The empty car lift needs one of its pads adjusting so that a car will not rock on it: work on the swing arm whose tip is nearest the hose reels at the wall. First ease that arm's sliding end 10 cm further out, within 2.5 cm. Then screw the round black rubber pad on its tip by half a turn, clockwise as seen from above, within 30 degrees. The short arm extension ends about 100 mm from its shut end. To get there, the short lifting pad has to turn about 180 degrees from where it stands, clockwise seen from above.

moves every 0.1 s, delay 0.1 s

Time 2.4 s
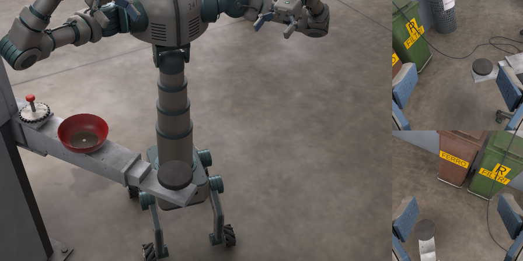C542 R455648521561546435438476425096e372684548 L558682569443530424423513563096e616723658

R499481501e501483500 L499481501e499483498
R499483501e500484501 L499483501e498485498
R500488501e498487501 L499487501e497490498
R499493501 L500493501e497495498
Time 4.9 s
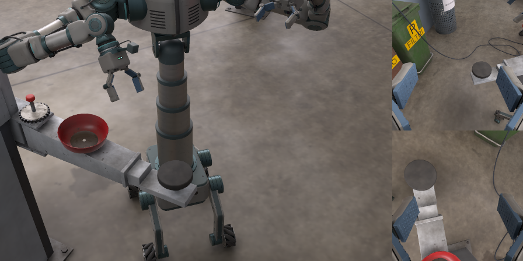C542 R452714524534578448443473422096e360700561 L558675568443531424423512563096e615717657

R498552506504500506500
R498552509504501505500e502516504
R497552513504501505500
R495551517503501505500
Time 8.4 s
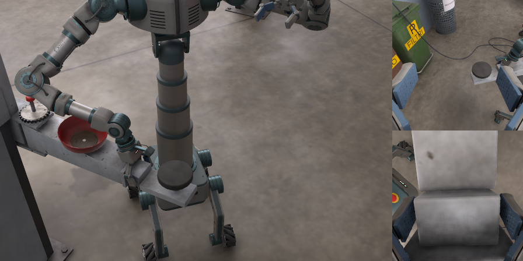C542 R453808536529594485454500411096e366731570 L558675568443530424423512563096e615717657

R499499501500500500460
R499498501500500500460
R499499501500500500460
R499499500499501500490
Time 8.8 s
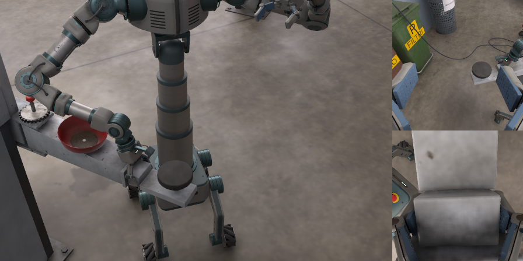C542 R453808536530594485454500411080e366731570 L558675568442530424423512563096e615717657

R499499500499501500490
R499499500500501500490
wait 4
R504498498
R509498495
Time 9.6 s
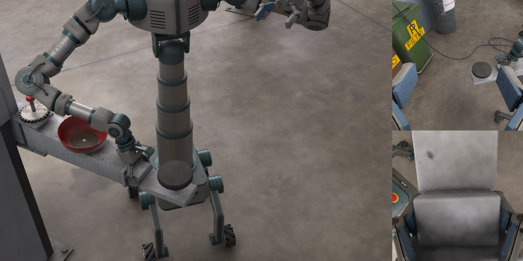C542 R454808536529594485454500411080e366731570 L558675568442530424423512563096e615717657

R516498491499501500500
R524498487
R532498483
R538498479e527512485
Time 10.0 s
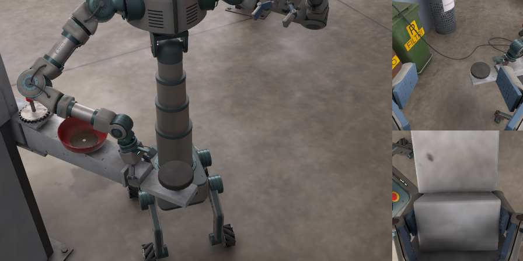C542 R456808535527595487454501411080e371734567 L556674569443531424423513563096e615717657

R540498478
R540498478
R538498479
R537498480
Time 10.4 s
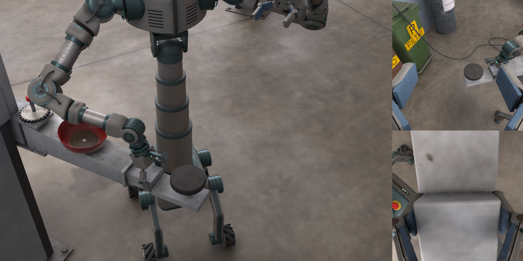C542 R466809530527596487454501411080e379736563 L557674569443531424423513563096e615718657

R534498481
R531498483
R527498485
R523498487
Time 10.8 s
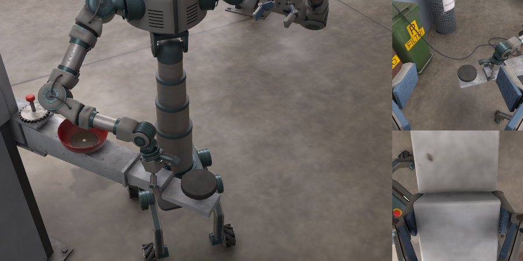C542 R475809525526596487454501411080e389739559 L557674569443531424423513563096e615717657

hold
hold
hold
R505498496497501496516
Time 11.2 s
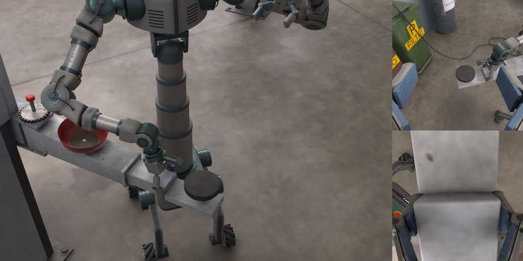C542 R476809525527596487454501411080e390739558 L557674569443531424423513563096e615717657

R498495500
R497484501
R498471503
R502458501500500500500
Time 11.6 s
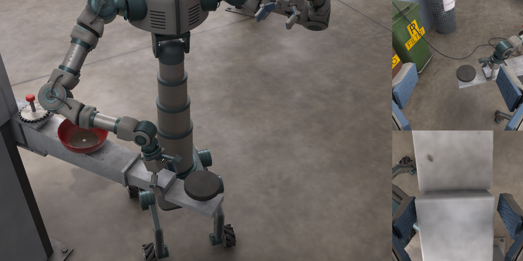C542 R476805524529594485454500411096e387738559 L559675568443531424423512563096e615717657

R507451498501500502500
R515452492502500505500
R524457487504500508485
R533468482506500511500
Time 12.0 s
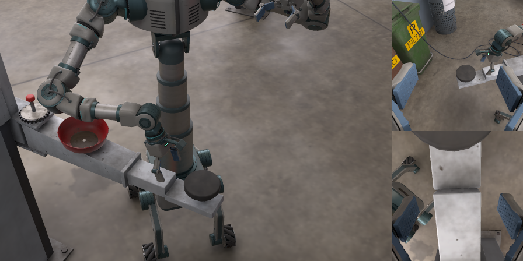C542 R482783521523596487454500411096e393731551 L558675568443530424423512563096e615717657

R540479480507500514500
R544492479507500514500
R543502479506500512500
R533510484504500508500
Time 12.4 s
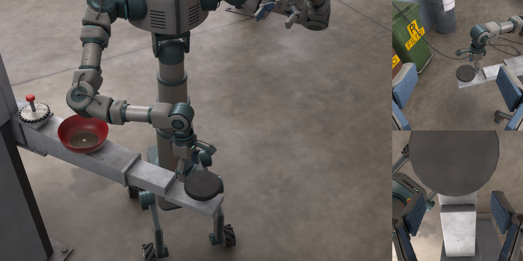C542 R498779513506600497454500411081e415728542 L558675568443531424423512563096e615717657

R520514490501500504500
R508516495
R501517498
R498517500
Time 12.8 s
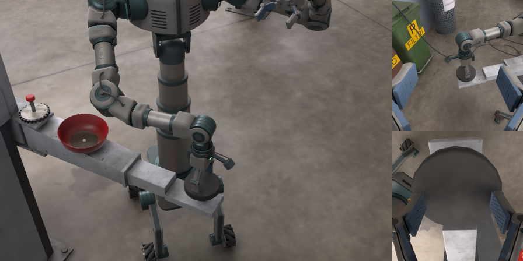C542 R506785509500600500454500411081e433726541 L559675568442530424423512563096e615717657

R498514501
R498514501500500500500
hold
L500500497500500500500
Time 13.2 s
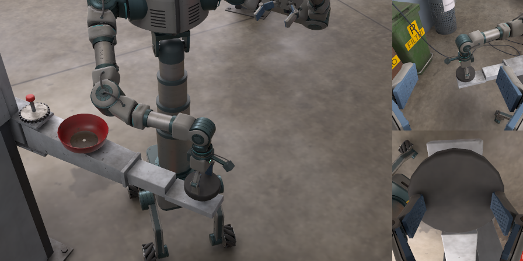C542 R506787509500600499454500411084e434727542 L558675569443530424423512563096e615717657

R498513501500500500495
R498513501500501499500
R498513500500507499500
R497513500501515499500
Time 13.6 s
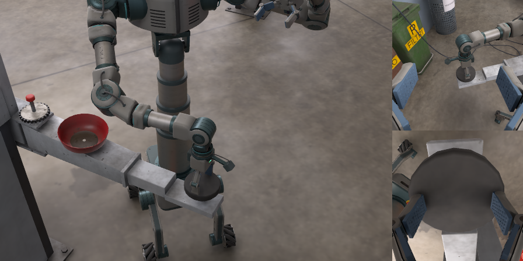C542 R506787509500600499452499412084e434727542 L558675569443530424423513563096e615717657

R497513500501527499500
R497514500500536499500
R497513501500543499500 L499498499
R497513501500547499500
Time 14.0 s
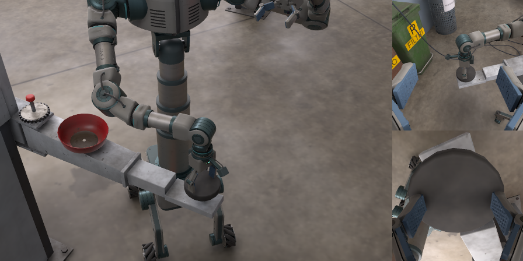C542 R506787509500600499418499443083e434729543 L558675569443530424423513563096e615717657

R497514501501548499500
R497513501501549499500
R497513501500550499500
R497514501500550499500
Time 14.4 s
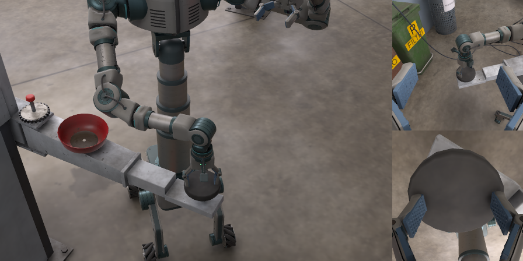C542 R506787509499600500400499509083e435732545 L558675569443530424423513563096e615717657

R497513501500549499500
R497513502499549499500
R498513501499549499500e503518513
R498513501500549499500
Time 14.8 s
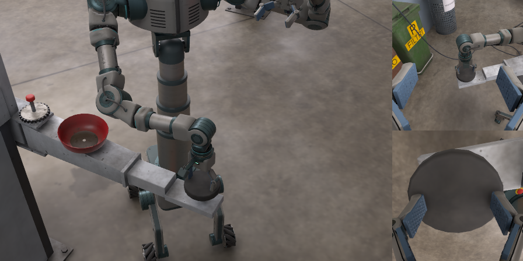C542 R505787509499600500423499564083e436735547 L558675569443530424423513563096e615717657

R498513501499549499500e502511508
R498513501499550499500e500508506
R499513501499549500500
R499513500499548500500
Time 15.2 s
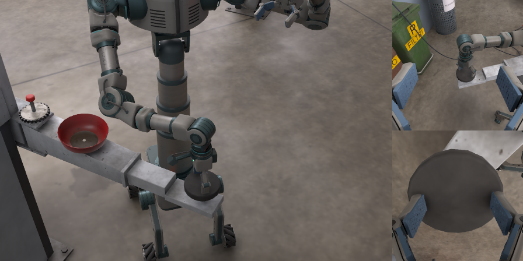C542 R505787510499600501482499598083e437738550 L558674569443530424423513563096e615717657

R499513500499544500500
R499513500499537500500
R499513499499528500500e512518519
R498513499499520500500e518521525
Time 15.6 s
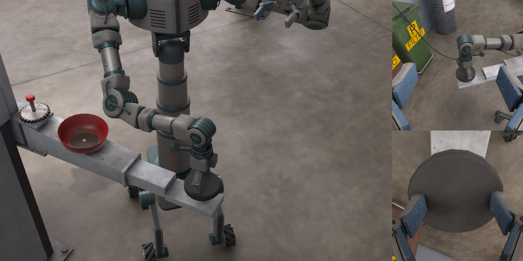C542 R506787510500600501540499592083e441743555 L558674569443530424423513563096e615717657

R498513499499511500500e513515519
hold
R497513499500503500500
hold
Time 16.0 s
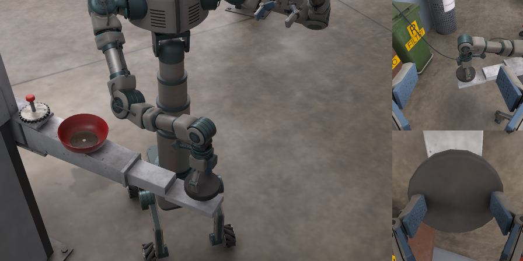C542 R506787510500600501547499588083e445746559 L558674569443530424423513563096e615717657

R497512499499503500512
R497503499
R498488499e502501501
R499467500495502497500e501503503
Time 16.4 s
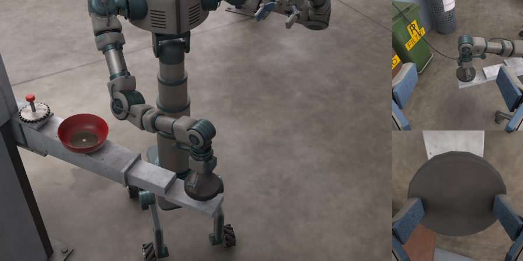C542 R506786510500600501549499587095e444746559 L558675568443530424423512563096e615717657

R499457502491501493500e498506506
R498457501487500491500e494508508
R499461500486500490500e493509508
R499466499486500490500e493509508
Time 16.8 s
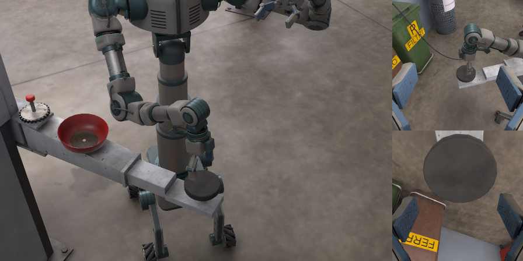C542 R506771510510599487549507587096e443749562 L558675569443530424423512563096e615717657

R499471498486500490500e492509508
R499478498488500491500
R499485499492500493500
R499492500496500496500
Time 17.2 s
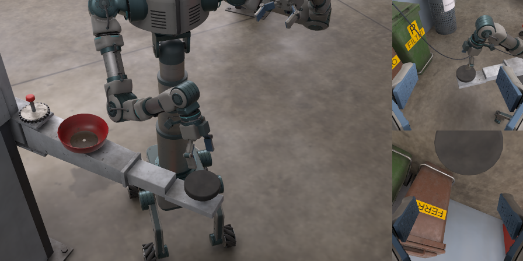C542 R506760509525592468551516585096e438753565 L558675568442530424423512563096e615717657

hold
hold
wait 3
R498499502
hold
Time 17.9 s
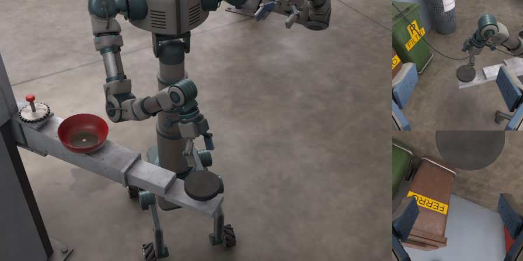C542 R506759509526591467551516584096e438754566 L558675568443530424423512563096e615717657

hold
hold
hold
hold
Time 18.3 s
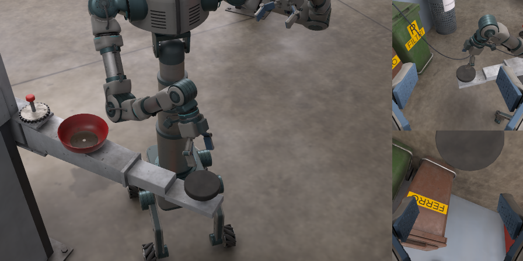C542 R506759509526591467551516584096e438754566 L558675568443530424423512563096e615717657

hold
hold
hold
hold
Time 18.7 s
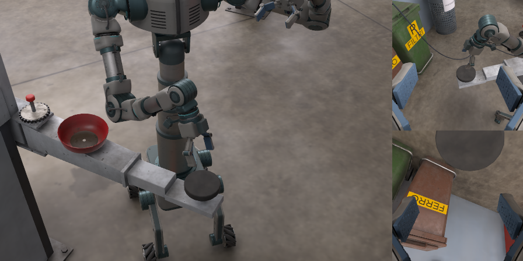C542 R506759509526591467551516584096e438754566 L558675568443530424423512563096e615717657

done
